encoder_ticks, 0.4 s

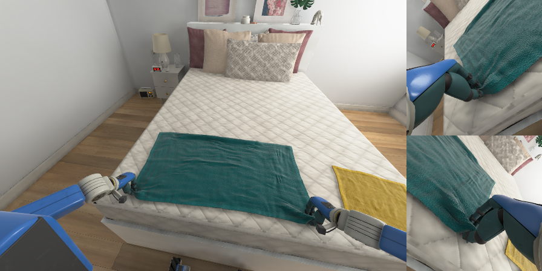R joints 8 85 -49 117 20 -35 72, 437 -379 20, 0 0 -100, 100 -1 0, 16, tips 15 18 124, 21 50 125, 4 48 126. L joints -12 70 -19 116 33 -42 43, 432 386 21, -1 0 -100, -100 1 1, 3, tips 16 -34 125, 22 -50 125, 4 -53 125. Torso joints 487. Base. Head 9 41. Camera 135 12 665, 74 11 -66, 15 -99 0
2142,3018,1490,3381,2280,1654,2867,16,15,18,124,21,50,125,4,48,126,1910,2850,1831,3366,2424,1573,2532,3,16,-34,125,22,-50,125,4,-53,125,487,0,0,2048,2146,2519

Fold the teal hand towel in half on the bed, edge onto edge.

2146,3126,1523,3466,2348,1651,2882,0,19,62,109,18,24,111,5,34,118,1860,2944,1915,3446,2494,1553,2563,0,21,-76,103,18,-23,110,4,-40,119,487,0,0,2048,2145,2519
